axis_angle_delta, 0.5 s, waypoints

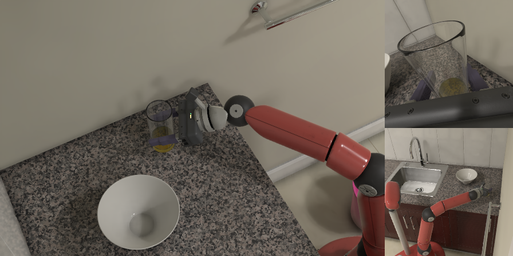R 692 3 65, 89 32 -32, 33 -94 0, 62. Camera 283 784 1417, 20 -51 -84, -95 -32 -3

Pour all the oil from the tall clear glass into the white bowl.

position: 0.0 0.0 0.0; rotation: -0.13 -0.08 -0.99 0.2; gripper: 5.2
